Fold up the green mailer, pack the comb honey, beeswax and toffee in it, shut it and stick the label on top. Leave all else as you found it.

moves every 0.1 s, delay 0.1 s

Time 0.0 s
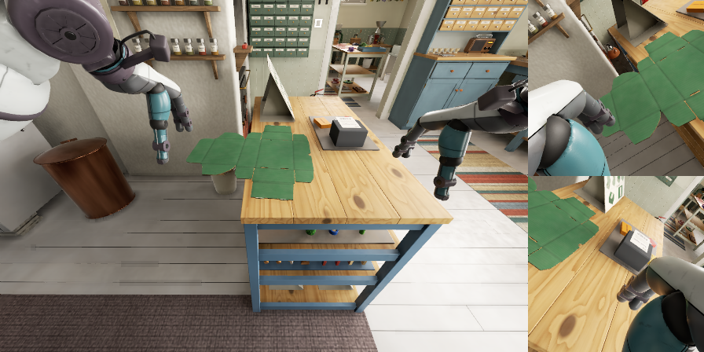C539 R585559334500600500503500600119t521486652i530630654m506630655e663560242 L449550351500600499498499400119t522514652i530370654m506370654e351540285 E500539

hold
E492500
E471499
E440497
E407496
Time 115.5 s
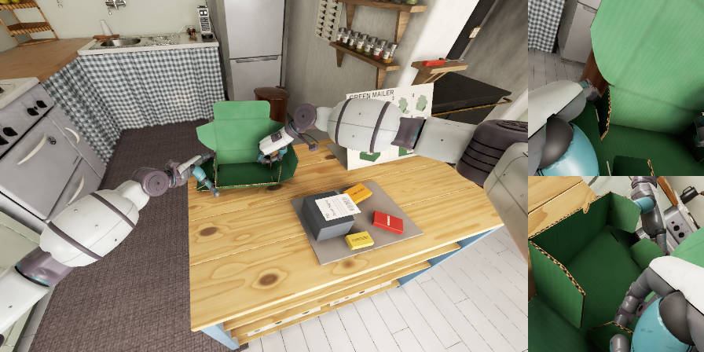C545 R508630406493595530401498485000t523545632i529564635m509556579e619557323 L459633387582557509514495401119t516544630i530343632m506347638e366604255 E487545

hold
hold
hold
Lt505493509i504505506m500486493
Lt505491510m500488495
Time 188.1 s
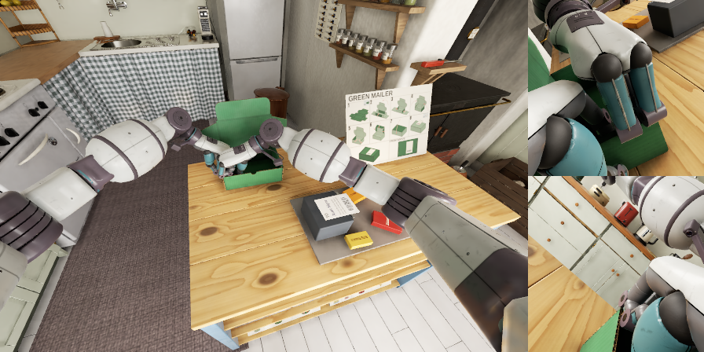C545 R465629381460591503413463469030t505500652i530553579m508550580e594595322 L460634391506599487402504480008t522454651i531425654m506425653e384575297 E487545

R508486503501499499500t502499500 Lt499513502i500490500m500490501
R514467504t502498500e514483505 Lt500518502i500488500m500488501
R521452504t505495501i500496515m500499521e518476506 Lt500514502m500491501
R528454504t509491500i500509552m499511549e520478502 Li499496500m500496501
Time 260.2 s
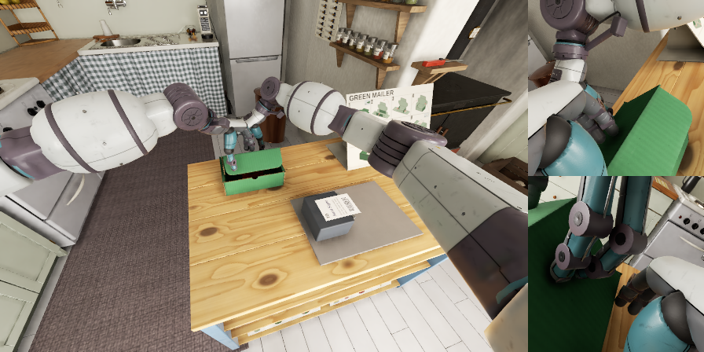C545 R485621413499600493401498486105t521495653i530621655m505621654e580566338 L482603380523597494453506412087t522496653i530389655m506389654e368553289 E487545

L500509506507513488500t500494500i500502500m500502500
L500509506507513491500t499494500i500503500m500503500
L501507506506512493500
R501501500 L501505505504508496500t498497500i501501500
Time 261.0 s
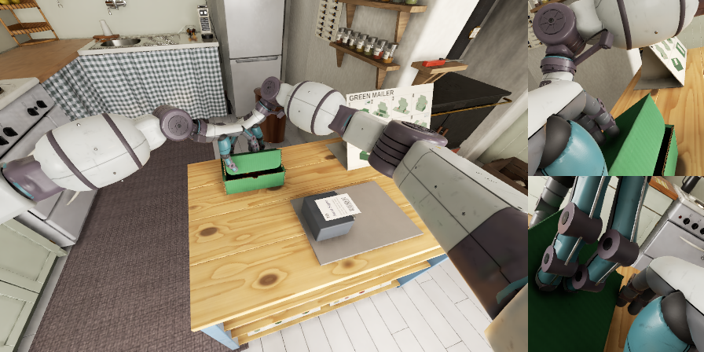C545 R485621413499600493401498486105t521495653i529621655m505621654e580566338 L483606382536593497438522425082t523494653i530392655m506393654e366563285 E487545

L501502505502506498500
Ri501500500 L501505506502510498500
Rt501500500 L501509503503509497500t497500500i500498500m500497500e506513501
L501511499504506496500t497497500i500501500m500501500e501514495
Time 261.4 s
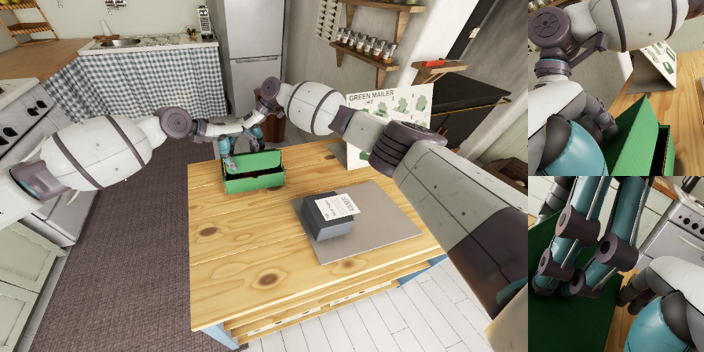C545 R485621413499600493401498486105t521495653i529621655m505621654e580566338 L484607383539592496431526432085t525496653i530391655m506391654e368567286 E487545

L500513496504502496500i500501500
Rt502501501 L499513495503500496500
L499512495503498496500
L499512494502497497500
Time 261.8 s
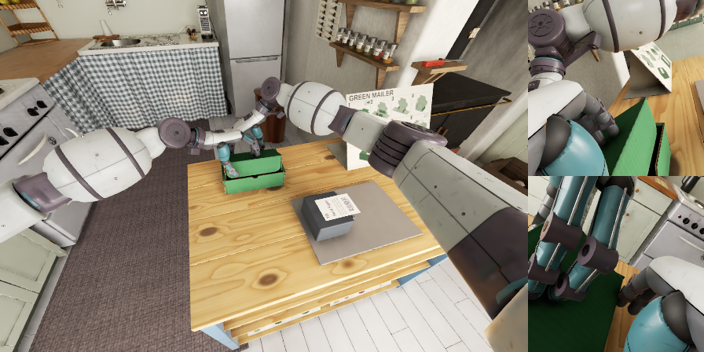C545 R485621413499600493401498486105t521495654i529621655m505621654e580566338 L484612381544590501433533433085t525496653i530390655m506391654e366571281 E487545

Ri502500500 L498510494501494498500
L499508494501493500500
Rt501500500 L500505494499496507500
L501502495497499515500e502474514
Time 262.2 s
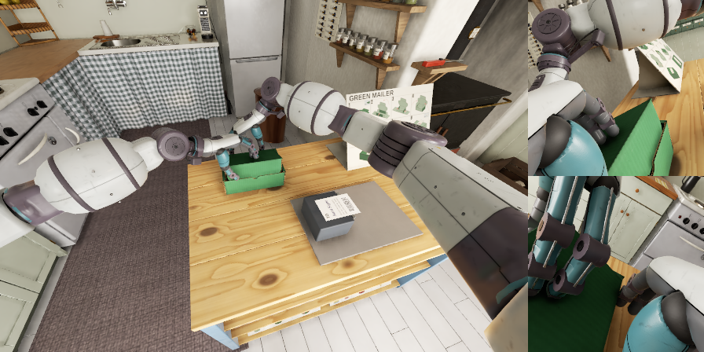C545 R485621413499600493401498486105t522495654i530621655m505621654e581566338 L483613379542591505438532428081t523491653i530390655m506389654e363569279 E487545

L501498497497500520500e506468520
Rt499500499 L500495498496500520500t499503500i500498500m500499500
L500499498492500518500
L501503499488501515500t500503500
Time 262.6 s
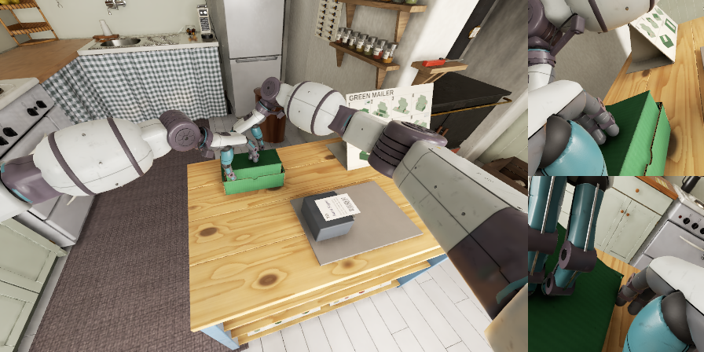C545 R485621413499600493401498486105t522496653i531621655m505621654e580566338 L482612377516599499433510427086t522494653i530388655m506388654e367558288 E487545

Ri499500500 L502506500487502513500t500502500
L503506500488502511500
L503507500491502509500
L502507501492502508500m499502501e517490516
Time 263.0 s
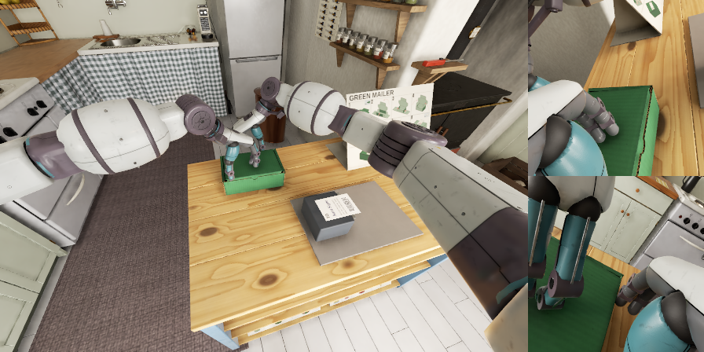C545 R485621413499600493401498486105t521495653i530621655m505621654e580566338 L482614376502599484431490428088t522495653i530388655m506387654e374554294 E487545

L501506501494501505500e513493512
L500507500496500503500
L499508500498500502500m500501501
hold
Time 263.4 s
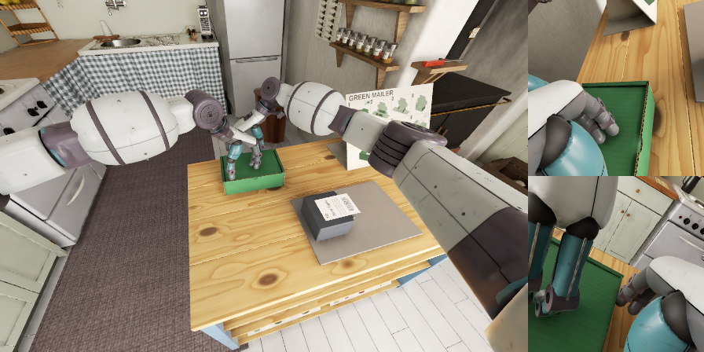C545 R485621413499600493401498486105t521495653i530621655m505621654e580566338 L483615377496598480431483430087t522496653i530388655m506389654e378551299 E487545

hold
hold
R500483510500502500500t500505500i500496500m500496500 L498485499m500500502
R500465517500504500500t500509500i500493500m500493500e495479506 L495465498498501500500
R501450513t500511500i500490500m500490500e499472506 L485456498504504496500
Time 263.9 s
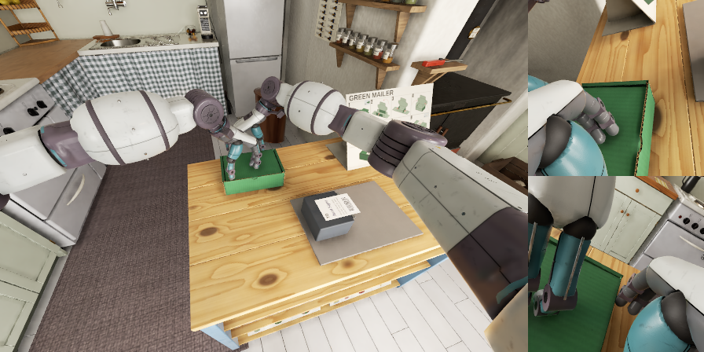C545 R485617415499600493401498488100t521498653i530619655m505619654e579561339 L482611376495598479431482430087t522496653i530388655m506389655e378547298 E487545

R505449502501501500500t500511500i500490500m500490500e507476503 L473464494508508493500m500500499
R516453494501502501500t500511500i500489500m500489500e524483498 L466477492511510491500
R527458489501502503500t500511500i500489500m500489500e538487493 L464484494512510490500
R536465486500503504500t500511500i500489500m500489500e546492488 L464489494512510490500m500499500
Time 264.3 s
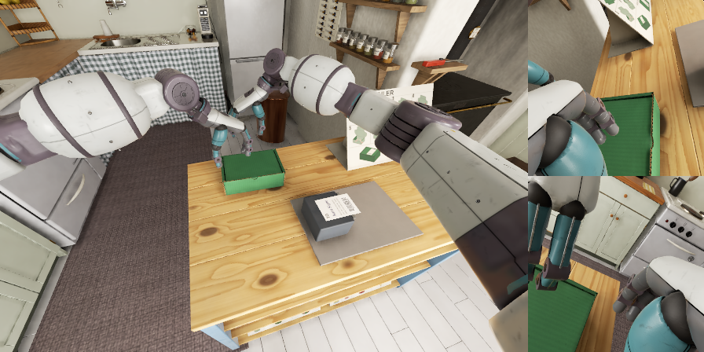C545 R488598416498600495400497490077t522510653i530607655m505607654e584555339 L474598375502599490423495436087t522496653i530388655m506389655e368547290 E487545

R539466486500503505500t500510500i500489500m500489500e547492485 L465487495512511490500
R540468485500503504500t500509500i500489500m500489500 L465489494511511490500
R539467483500503504500t500509500i500489500m500489500 L466490495511510490500
R538467483500503504500t500509500i500489500m500489500 L477494497507506493500e487509478
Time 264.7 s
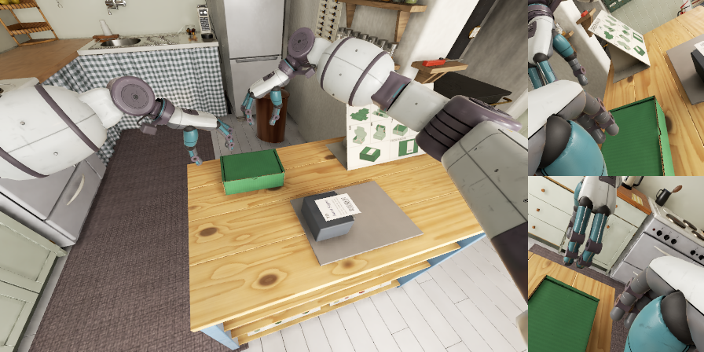C545 R505582409491600497400491495047t521524653i530591655m505591655e607550331 L457592373518598507414519452087t522496653i530388655m506388655e352555271 E487545

R539467484500502504500t500509500i500489500m500489500
R540468485500502505500t500509500i500489500m500489500
R538471486500503504500t500509500i500489500m500489500e534492479
R524481491t500510500i500494500m500494500e521492487
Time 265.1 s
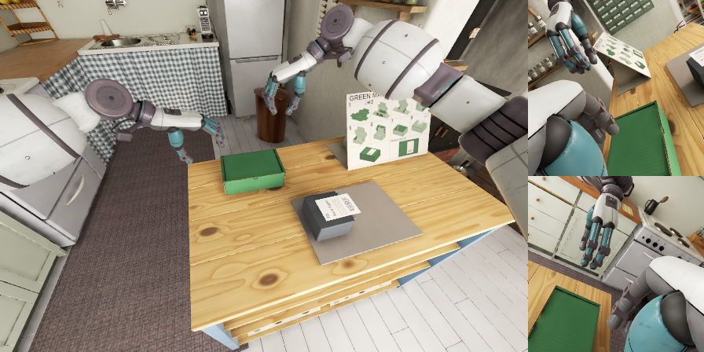C545 R521568402485599499401485499022t522535653i530578655m505578655e623547322 L454591373523597511414525456087t522496653i530388655m506388655e351555269 E487545

R507492496499500501500t500510500i500494500m500495500
R498501500t500503499i500496499m500498499
Rt500499500i500498500m500498500
Rt500501500
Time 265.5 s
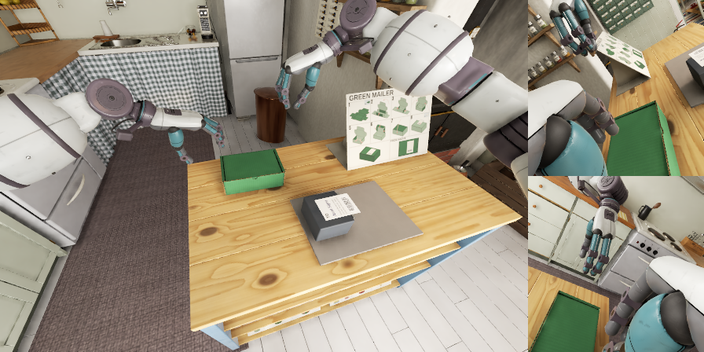C545 R525564400484599499401484500007t522544653i530570654m506571654e625546321 L454591373523597511414525456087t522496653i530388655m506388655e352555269 E487545

Rt500503499i500498499m500499499
R501499499t501511497i500493497m500497498 L501499498
Rt500501500i501500500m501500500 L500499498
Rt500501500i500500501m500500501
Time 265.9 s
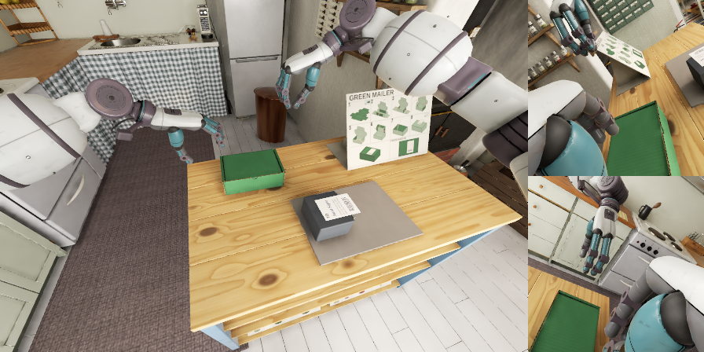C545 R525564400484599498401484500000t522549651i530566653m506569653e625546321 L454591373522597511414525456087t522496653i530388655m506388655e351555269 E487545

Rt500504499i500497499m500498500
Rt501511496i499492497m500495498
Rt499496501i500502500m500501500
Rt499495502i500505501m500503501 L500501500
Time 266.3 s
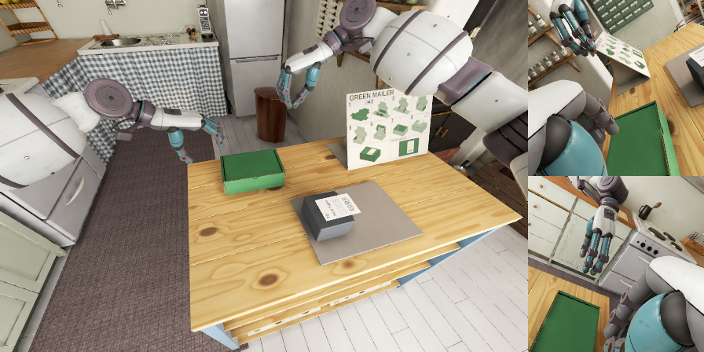C545 R525564400484599498401484500000t522551651i530566653m506567653e625546320 L454591372522597511414525456087t522496653i530388655m506388655e351555269 E487545

R500501500e501498499 Le501499500
Rt500498501i500502501e501496498 L500501500e501497499
R500501500e501494497 Le502494499
Re501493497 Le502493498
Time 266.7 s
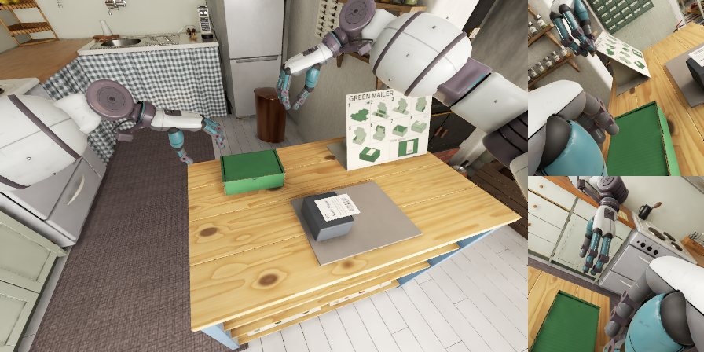C545 R525566400484599498401484500005t521545653i530571654m506570654e625546320 L454593373522597511414525456087t522496653i530388655m506388655e351556269 E487545

R500502500e501491496 L500502500e502491498
Re500490496 Le503490498
R500501500e500488495 Le504488497
Re500486495 Le504486497
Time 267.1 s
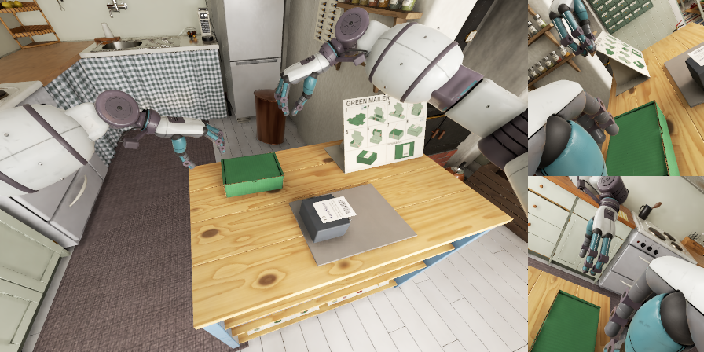C545 R524572402484599498401484500005t521545653i530570655m506570654e625549321 L454599375522597510414525456087t522496653i530388655m506388655e352558270 E487545

R500502500e499486495 L500502499e505487497
Re499486494 Le506487497
Re498484494 Le507485497
Re497483493 Le508485497
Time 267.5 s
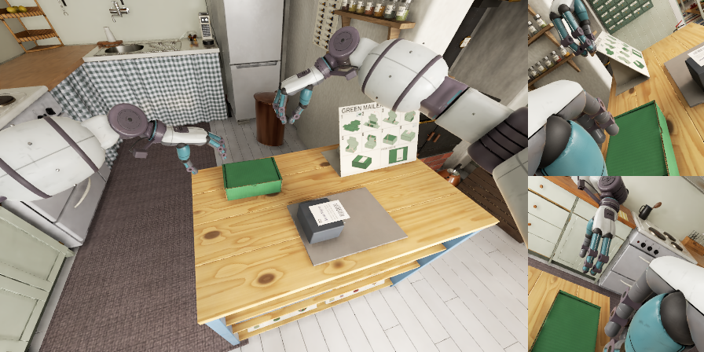C545 R523583407484599498401484500005t521545653i530570655m506570654e623552323 L452610379522597510414525456087t522496653i530388655m506388655e353562273 E487545

Re496483493 L500502500e509485496
R500502499e495482493 Le510484496
Re494482492 Le511483496
Re493481492 Le512483495
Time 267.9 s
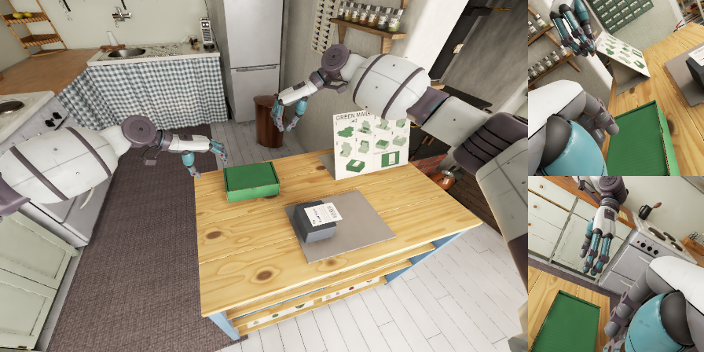C545 R522595413484599498401484500005t521545653i530570655m506570654e619557327 L451622386523597510414525456087t522496653i530388655m506388655e356567278 E487545

R500500500e492481492 L500500500e513483495
Re491484493 Le512486496
R500500500e492487493 L500500500e511489496
R500500500e493491494 L500500500e509492496
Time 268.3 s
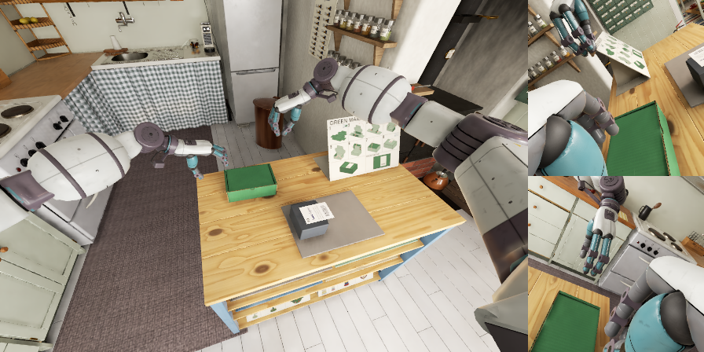C545 R520605423483599498401483500005t521545653i530570655m506570654e613560333 L449632395523597510414525456087t522496653i530388655m506388655e359571285 E487545

R500497500e495492495 Le508493497
Re497494496 L500498500
R500498500 L499498500
L500498500
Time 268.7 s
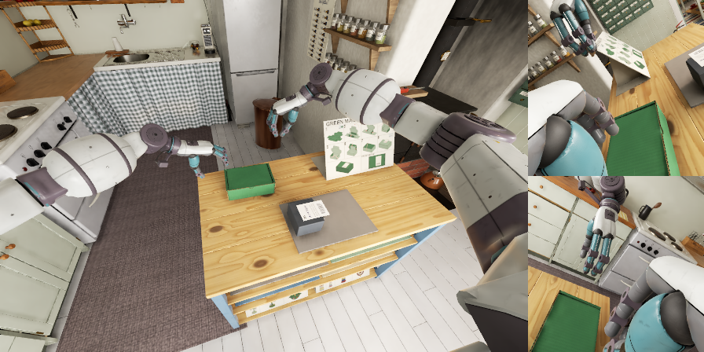C545 R519609428484599498401484500005t521545653i530570655m506570654e610561337 L448636400523597510414525456087t522496653i530388655m506388655e360573289 E487545

R500498500
hold
hold
hold
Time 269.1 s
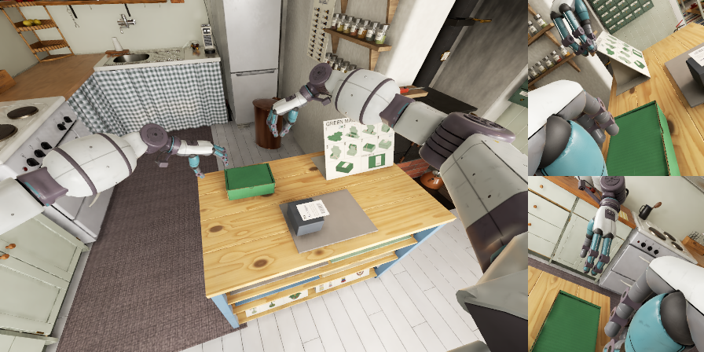C545 R519609427484599498401484500005t521545653i530570655m506570654e611561337 L448635400522597510414525456087t522496653i530388655m506388655e360573289 E487545

Ri500501500
Rt500491502i500512503m500495496 L500499500
Rt500474504i497531504m501483478
Rt500453501i495541501m502481455
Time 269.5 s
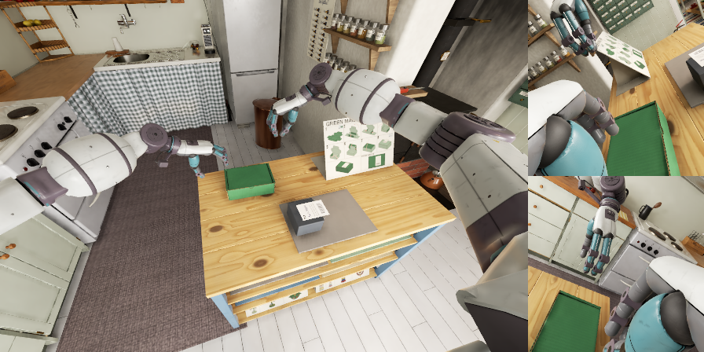C545 R519609427484599498401484500007t521544653i530573655m506569653e611561337 L448635400522597510414525456087t522496653i530388655m506388655e360573289 E487545

Rt501452497i494542496m502490450
Rt501466495m501501468
Ri496516496m501504483
Ri498507498
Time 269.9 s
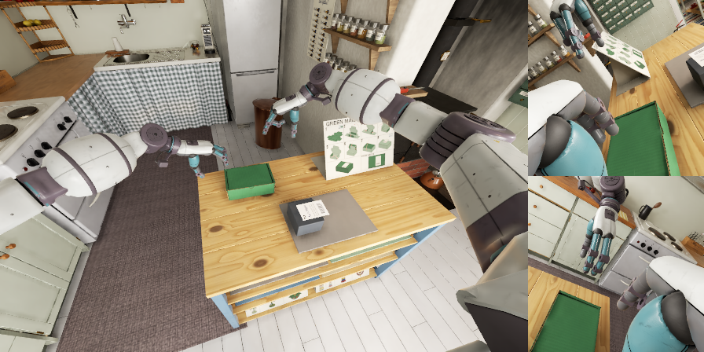C545 R519609427484599498401484500078t522490653i523624654m508553598e611561337 L448635400522597510414525456087t522496653i530388655m506388655e360573289 E487545

hold
hold
hold
hold
R516506487500499505500t500507501i500492502
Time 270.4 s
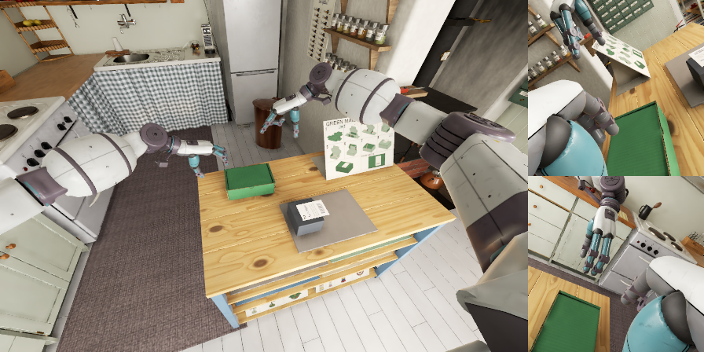C545 R519609427484599498401484500085t522487652i522629653m508555593e611561337 L448635400522597511414525456087t522496653i530388655m506388655e360573289 E487545

R533512473499497510500t500510502i500488502
R545517465498497513500t500512501i500487501e544518465
R544514465498496513500t499511500i499489500e540515465
R542514466498496513500t499510500i499490500e536513465
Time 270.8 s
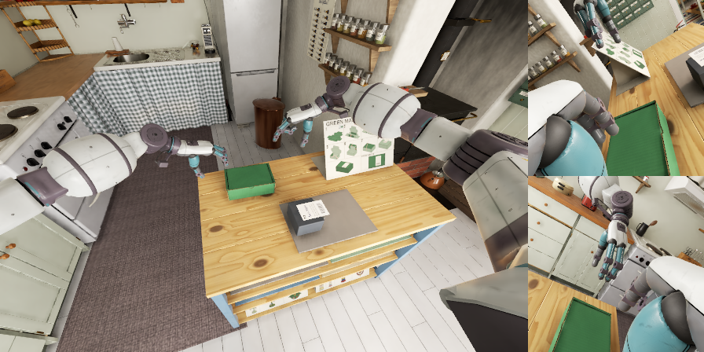C545 R533614415469595497405469496064t522500654i522614655m508555593e626568324 L448635401522597511414525456087t522496653i530388655m506388655e360573289 E487545

R540518465497496513500t500510500i500490500e533514466
R540517467497496513500t500510500i500489500e530512467
R541516467497496513500t500511500i500489500e526510468
R542516466497495513500t500510500i500489500e523508470
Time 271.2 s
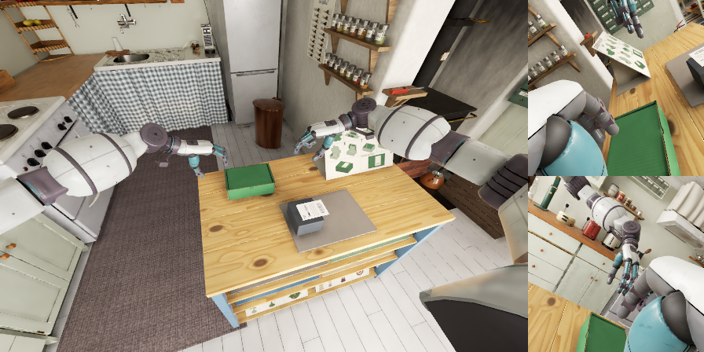C545 R549621400452588492413452492045t521512653i521601655m508555593e640573309 L448636401523597511414525456087t522496653i530388655m506388655e361573289 E487545

R542516465497495513500t500510500i501489500e521506471
R542517466497496513500t500509500i501489500e519506473
R541517467497496513500t500509500i501489500e516506475
R539519467497496512500t500510500i500495500e513505478
